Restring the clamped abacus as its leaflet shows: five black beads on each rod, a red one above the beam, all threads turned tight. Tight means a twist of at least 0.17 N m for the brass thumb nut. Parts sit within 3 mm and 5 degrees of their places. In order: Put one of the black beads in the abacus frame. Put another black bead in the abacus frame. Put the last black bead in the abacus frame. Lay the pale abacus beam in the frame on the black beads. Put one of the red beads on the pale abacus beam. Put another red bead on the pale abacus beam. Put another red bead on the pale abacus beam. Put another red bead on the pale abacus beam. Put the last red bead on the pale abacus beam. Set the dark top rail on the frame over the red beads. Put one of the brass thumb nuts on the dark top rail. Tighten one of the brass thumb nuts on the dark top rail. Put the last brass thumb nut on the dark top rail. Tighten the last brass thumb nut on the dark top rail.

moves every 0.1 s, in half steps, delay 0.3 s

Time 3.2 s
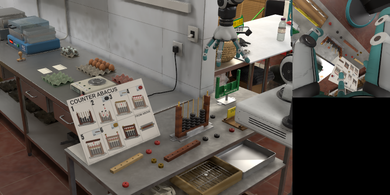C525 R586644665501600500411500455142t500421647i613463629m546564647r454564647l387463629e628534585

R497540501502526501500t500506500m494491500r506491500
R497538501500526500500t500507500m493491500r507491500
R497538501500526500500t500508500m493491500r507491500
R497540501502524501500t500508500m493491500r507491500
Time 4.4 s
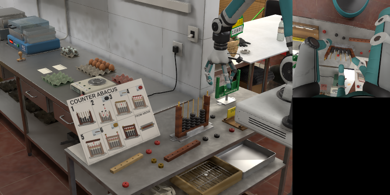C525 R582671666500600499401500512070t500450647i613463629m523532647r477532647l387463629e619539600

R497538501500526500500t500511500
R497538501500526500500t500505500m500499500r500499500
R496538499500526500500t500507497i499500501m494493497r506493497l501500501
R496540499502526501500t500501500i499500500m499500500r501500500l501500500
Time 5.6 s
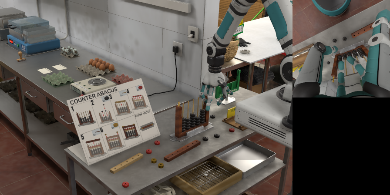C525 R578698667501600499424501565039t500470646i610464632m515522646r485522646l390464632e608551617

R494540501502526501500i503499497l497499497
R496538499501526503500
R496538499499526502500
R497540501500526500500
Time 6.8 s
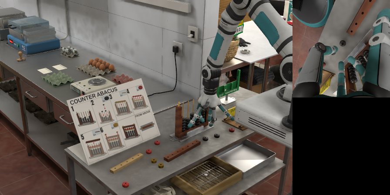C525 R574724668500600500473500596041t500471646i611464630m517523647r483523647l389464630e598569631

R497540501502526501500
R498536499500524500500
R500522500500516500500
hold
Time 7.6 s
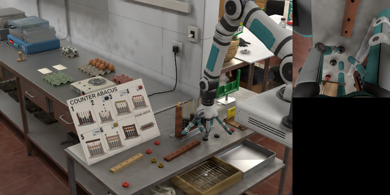C525 R572738668500600500503500600041t500471646i611464630m517523647r483523647l389464630e593580637

hold
R503496499
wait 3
R502516497
R502534494t500501500i501500499m499498500r501499500l499500499
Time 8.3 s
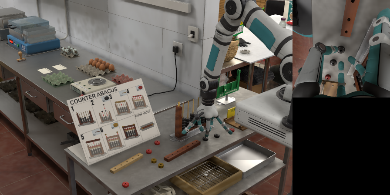C525 R573737668500600500502500600041t500471646i611464630m517523647r483523647l389464630e593580637

R502542494t500504500m497496500r503496500
R501536498t500508500
R503522499t500505501i502499498m497496500r503496500l498499498
Rt500504500m497496500r503496500
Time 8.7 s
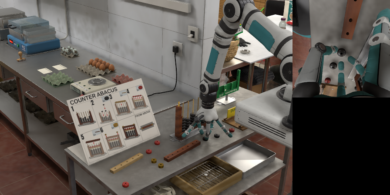C525 R573742668500600500502500600039t500472646i611464631m516522647r484522647l389464631e592583638

Rt500504500m497497500r503496500
Rt500504499m498498499r502497499
Rt500507497i498501501m496496497r503496497l502501501
Rt500509495i495502505m495493496r505494496l505502505
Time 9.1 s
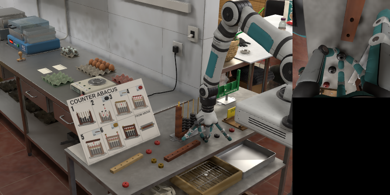C525 R572746668500600500502500600027t500479647i611464631m513517647r487517647l389464631e591587639

R504500498500498500500i493503506l507503506
R503480499500494500500t500509496i494502505r505494497l506502505
R501454498500488500500i495502504l505502504
R500424500502478501500t500508496i495501503l505501503
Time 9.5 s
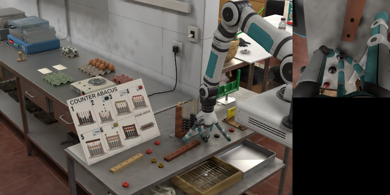C525 R572746668500600500502500600023t500481646i607465634m511516646r488516646l393465634e591587639

R502404501500472500500
R501392506500470500500
R499392512500470500500i496502503m495494496r504493496l504502503
R497394522498470499500i494502503l506502503
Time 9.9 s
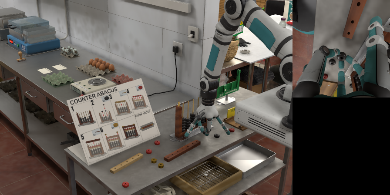C525 R572734668500600500490500599023t500481646i600468640m512516646r489516646l400468640e593579636

R493396532498468499500
R490404548500468500500
R486414560500470500500i496501502l504501502
R483428573498470499500
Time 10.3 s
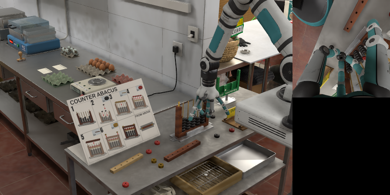C525 R572711671500600500467500595023t500481646i595469643m512515646r489516646l405469643e599563627

R481442579498470499500
R486472568500476500500
R491496547500484500500
R496502521500492500500
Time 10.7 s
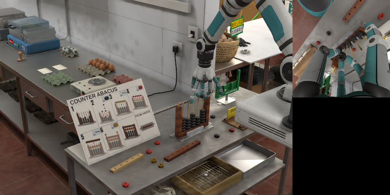C525 R568694685500600500446500584023t500481646i590470645m512515646r489516646l409470645e604558624

R501500506
R503498499502500501500
hold
R501502498
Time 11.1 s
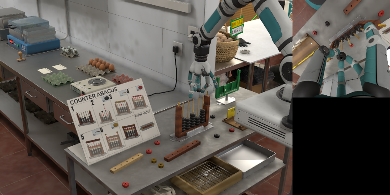C525 R566692694501600499438501578023t500481646i590471645m512515646r489516646l410471645e603562628

R499516497
R498530499
R500534500
R501532498
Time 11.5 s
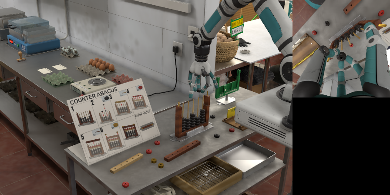C525 R566693694500600500438500578023t500481646i590471645m512515646r489516646l410471645e603562628

R501532498
R501538498t500506497m496496498r503495498
R503550499t500502499m499499499r501498499
R503556499t500499500m500501500r500500499
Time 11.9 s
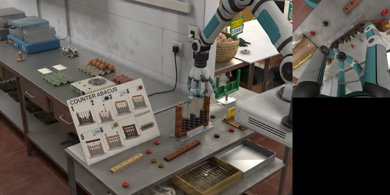C525 R565701694500600500438500578023t500481646i590471645m512515646r489516646l410471645e601565631

R503554499m501501500r500500499
R501544498t500499500r500501500
R501524498m501501500r499501500
Rt500497500m502502500r498503500
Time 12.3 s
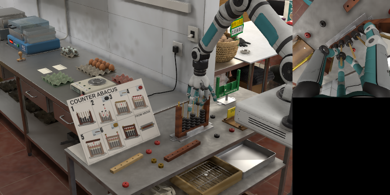C525 R565712694500600500438501578025t500480646i590471645m512516646r488517646l410471645e599572635

Rt500495500i508498496m503504500r497504500l492498496
R504498498t500495500i513496492m503504500l487496492
Rt500496500i513496492l484495489
Ri513496491m501502501r499501501l487496491
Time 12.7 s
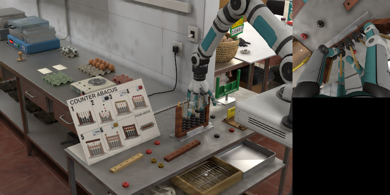C525 R565716694500600500438500578029t500477646i590470645m513518646r487519646l410471645e598576637

R503494499t500498501i511496491m501502501r498502501l490497492
R501476498500494500500t500499500i508497493l493498494
R501452498500490500500t500499500r499501500
R505422496500484500500
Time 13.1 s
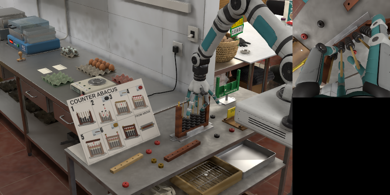C525 R565716694500600500438500578038t500473646i606465635m516521646r485522647l392465634e598576637

R514408490500478500500
R536418471500476500500i501500499
R559444451500476500500m500501500
R574484439500476500500
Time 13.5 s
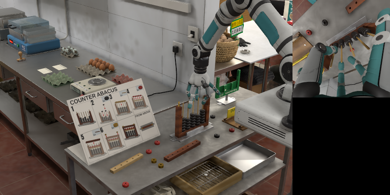C525 R566704693500600500431500572040t500472647i612463630m516522647r483523647l388464630e600569633

R578520434498476499500
R566554443498476499500
R550578457498476499500
R529598474498476499500
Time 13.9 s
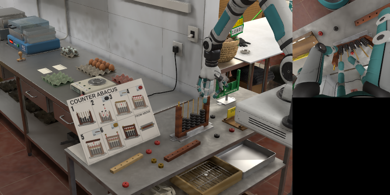C525 R578696682500600501419499558041t500472647i612463629m516523647r483523647l388464629e608556624

R514604490500476500500
R505606496500478500500
R504600498500478500500
R502580497502482501500
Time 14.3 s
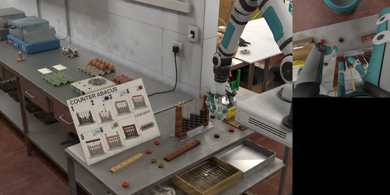C525 R587714675500600499409500542041t500471647i613463629m516523647r483523647l388464629e608560629

R501556498502488501500
R501528498502494501500
hold
hold
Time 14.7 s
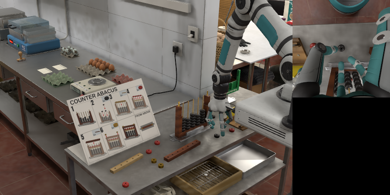C525 R588734675500600499404500528041t500471647i613463629m516523647r483523647l388464629e604576640

R503498499500500500500
R503502499
R501518498
R500536500t500502500m499498500r501498500
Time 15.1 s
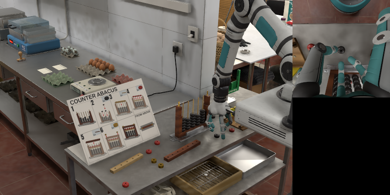C525 R588736675500600500404500527041t500471647i613463629m516523647r483523647l388464629e603579641

R502542501500498500500t500505500m497496500r503496500
R503538499m497496500r503496500
R501522498t500505500m497495500r503496500
Rt500505500m497495500r503496500
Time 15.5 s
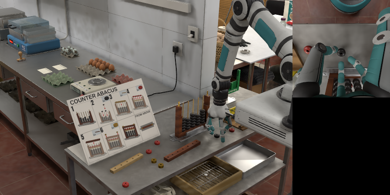C525 R587742675500600499404500527039t500473647i613463629m516522647r484522647l388464629e602582643

Rt500505500m497496500r503496500
Rt500503499i499500501m498498499r502498499
Rt500506497i496501504m497495497r503496497l504501504
Rt500509495i494502505m495492495r505494496l506502505
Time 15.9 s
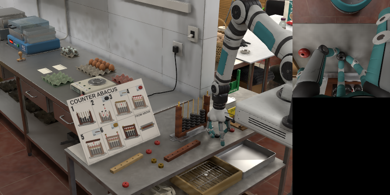C525 R587746675500600500403500526026t500479647i613463629m512517647r487517647l388464629e601587645

R503496499500502500500i494502505
R503478499500506500500i494502505l506502505
R503454499500512500500i494502505l506502505
R501426498500518500500t500506498i494502505m497494498r502497499l506502504
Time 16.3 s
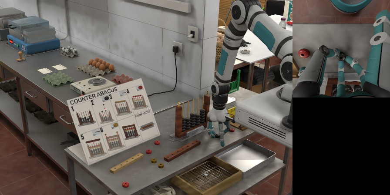C525 R587746675500600499403500526023t500481646i608465633m511516646r489515646l392465633e601587645

R500406500500524500500i494502504l506502504
R496396502500528500500t500506497i495502503m497494497l507502504
R490396508500528500500t500508496m496493496r503496497l507502504
R482398517500528500500t500509495i495502503m496492496r504495497l507502504
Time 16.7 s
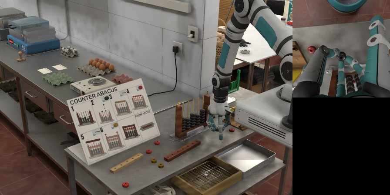C525 R588734675500600500407500536023t500480646i602467639m512516646r489515646l399467639e603579642

R471402526500528500500i495502503m496492496l506502503
R458410537498528499500i495502503l505502502
R447422547498528499500
R441436552500528500500i498501501
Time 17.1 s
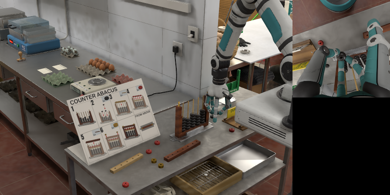C525 R584712677500600500417500555023t500481646i596469642m511516646r489515646l407470643e607563631

R440448554499526502500
R448464545499522502500
R462476532500516500500i498500500m496491495
R482488517
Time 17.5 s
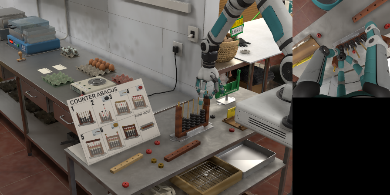C525 R572696688500600500430500572023t500481646i592470644m511516646r489515646l411471645e606559626

R494496506502502501500
R503498499
hold
hold
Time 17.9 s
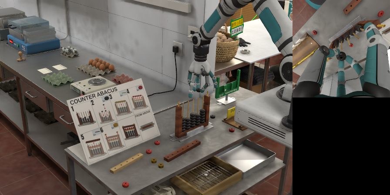C525 R565692694501600499437501578022t500481646i590471645m512516646r489515646l411471645e603562628

hold
R501516498
R503534499
R502538501
R502532501
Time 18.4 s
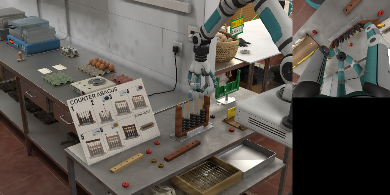C525 R565692694500600500437500578022t500481646i590471644m512516646r489515646l411471645e603561628

R501532498
R502538497t500507497m497494497r502496498
R503550499t500502499m499498499r501499499
R503556499t500499500m500501500r500501500
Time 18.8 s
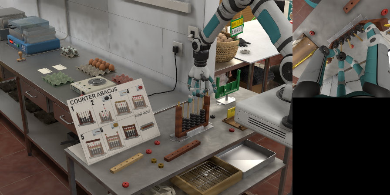C525 R565700694500600500437500578022t500481646i590471644m512516646r489515646l411471645e601566631

R503554499r500501500
R501544498t500499500m501500500r499501500
R501524498m501500500
R503506499t500497500i502500499m502502500r498503500l498499499
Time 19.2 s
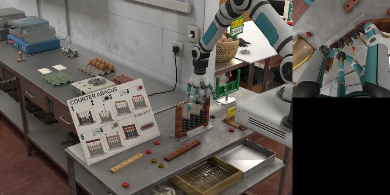C525 R565710694500600500437500578024t500479647i590471644m512517647r489516646l411471645e599572635

Rt500494499i509497496m503505499r496505500l491497496
Rt500495500i512496493m503504500l485495491
Ri513496492m502503500l485495490
R501496498t500498501i512496491m501502501r498502501l488496491
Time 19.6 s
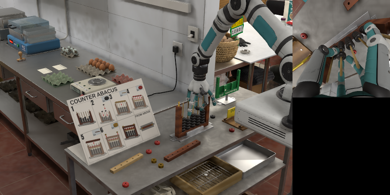C525 R565716694500600500437500578028t500478647i590471644m513518647r488517646l411471645e598576637

R501480498500494500500i510497492m501502500l492497494
R503458499500490500500t500499500i508497494r499502500l495498496
R507432504500484500500r499501500l496498496
R514414512500478500500i503499498l497499497
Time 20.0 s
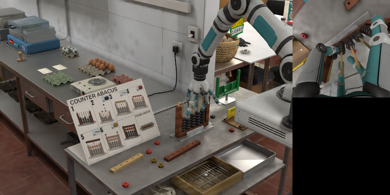C525 R565716694500600500437500578038t500473647i604466636m516522646r484521646l395466635e598576637

R522408524500476500500
R532416538500476500500
R547440555500476500500
R557466569498474499500l499500500
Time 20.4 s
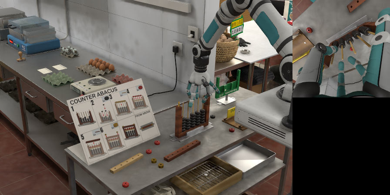C525 R566703695500600500429500570041t500472647i613463629m517523646r483523646l389464630e601568633

R563494575498474499500
R561518574500474500500
R557544566500476500500
R549562556500476500500
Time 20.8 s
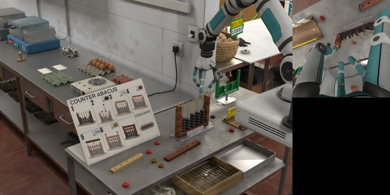C525 R575690707500600500417500555041t500472647i612464630m517523646r483523646l387463629e608565633

R537580542502476501500
R526588529503476499500
R515596517503474499500
R509598508503474499500
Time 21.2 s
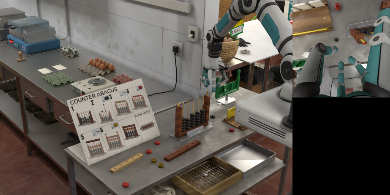C525 R587699722500600499408501538041t500472647i612464630m517523646r483523646l387463629e612576643

R505596503502476501500
R503590499502478501500
R502574497502482501500
R499552497503488499500
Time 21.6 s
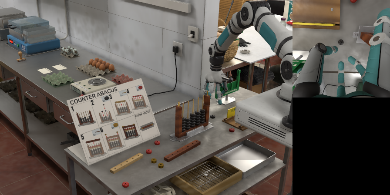C525 R591719727500600499402500520041t500472647i612464630m517523646r483523646l387463629e612592651

R499524497503494499500
R499506497500498500500
hold
hold
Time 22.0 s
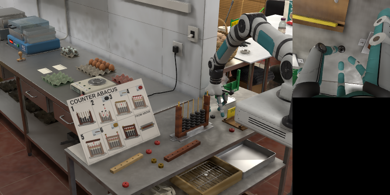C525 R591736727500600500400500507041t500472647i612464630m517523646r483523646l387463629e612604654

R501516498
R501534498t500502500m499499500r501499500
R501542498t500505500m497496500r503496500
R501536498t500505500m495493500
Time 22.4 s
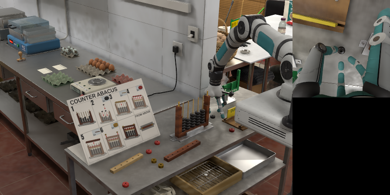C525 R591737727500600499400500506041t500472647i612464630m517523646r483523646l387463629e612605654

R502520497t500505500m497496500r503496500
R501504498t500505500m497496500r503496500
Rt500504500m498497500r503496500
Rt500502499m499498499r501498499
